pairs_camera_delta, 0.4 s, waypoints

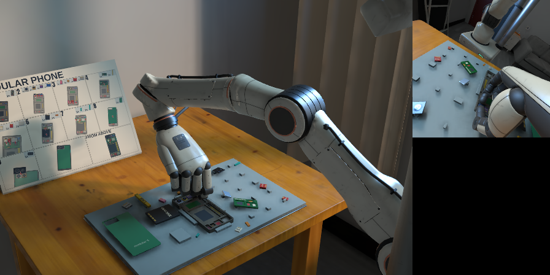R -30 151 1343, 5 85 52, 56 40 -72, 0, tips 24 52 154, 26 79 156, 9 64 89, -14 61 79, -31 59 72. Camera 1511, 0 -89 -45

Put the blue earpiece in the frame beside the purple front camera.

position x=+0 y=+2 z=+1 rotation rx=+0.0 ry=+0.0 rz=-0.1 grip=+6 thumb thumb_x=+0 thumb_y=-5 thumb_z=+1 index index_x=+0 index_y=+4 index_z=+0 middle middle_x=+0 middle_y=+0 middle_z=+0 ring ring_x=+0 ring_y=+0 ring_z=+0 little little_x=+1 little_y=+0 little_z=+0
